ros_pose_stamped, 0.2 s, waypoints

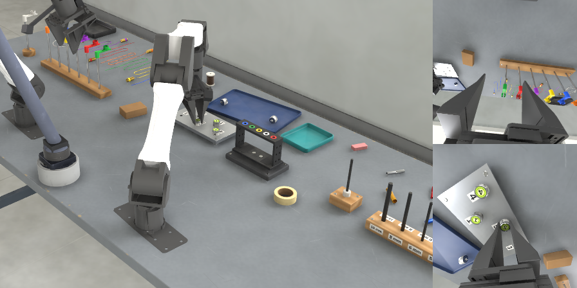R 416 -30 34, -3 0 -100, -98 21 3, 19. L 215 318 189, 32 -1 -95, 1 100 -1, 75. Camera -579 -1245 885, 57 65 -51, 76 -65 3
right_pose: {position: {x: 0.4158, y: -0.0305, z: 0.0344}, orientation: {x: 0.630, y: -0.777, z: -0.009, w: 0.010}}
right_gripper: {position: 0.0191}
left_pose: {position: {x: 0.2147, y: 0.3175, z: 0.1891}, orientation: {x: 0.002, y: 0.987, z: -0.005, w: 0.163}}
left_gripper: {position: 0.0750}

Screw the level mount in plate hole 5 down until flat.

right_pose: {position: {x: 0.4148, y: -0.0301, z: 0.0343}, orientation: {x: 0.452, y: -0.892, z: -0.008, w: 0.009}}
right_gripper: {position: 0.0168}
left_pose: {position: {x: 0.2148, y: 0.3174, z: 0.1888}, orientation: {x: 0.002, y: 0.987, z: -0.005, w: 0.163}}
